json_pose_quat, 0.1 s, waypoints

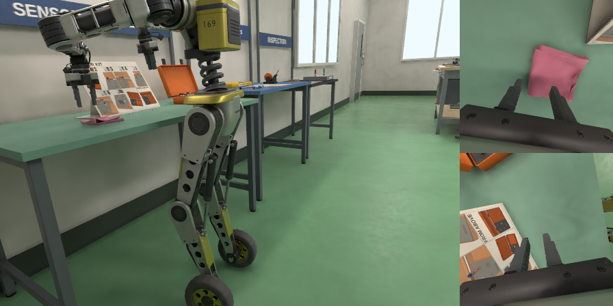R 415 -252 1044, -5 -16 -99, -94 33 0, 25. L 482 138 909, 0 0 -100, -35 -94 0, 50. Base. Camera -487 1049 1011, 35 -90 -28, -94 -35 -5
{"right": {"position": [0.415, -0.252, 1.044], "rotation": [0.067, 0.577, -0.812, 0.049], "gripper": 0.025}, "left": {"position": [0.482, 0.138, 0.909], "rotation": [0.000, -0.984, 0.180, -0.001], "gripper": 0.050}, "base": [0.000, 0.000, 0.000]}

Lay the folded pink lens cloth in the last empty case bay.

{"right": {"position": [0.416, -0.252, 1.044], "rotation": [0.067, 0.577, -0.813, 0.048]}, "left": {"position": [0.482, 0.139, 0.873]}, "base": [0.000, 0.000, -0.001]}
